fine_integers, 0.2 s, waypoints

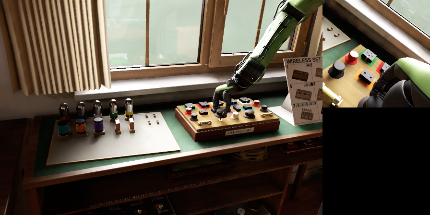R 165 -483 100, 3 0 -100, 10 -99 0, 29, tips 15 24 124, 23 68 126, 6 69 125, -10 43 56. Base. Camera 719 368 569, -30 -85 -43, -95 32 3
16461,-48335,10014,31354,1587,478,2905,1460,2448,12400,2333,6790,12568,579,6915,12546,-1031,4309,5572,0,0,0

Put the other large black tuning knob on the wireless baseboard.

16463,-48228,9895,31314,1449,367,1387,1560,4848,11700,2233,5590,12168,579,5715,12146,-1026,4223,5636,-4,0,0
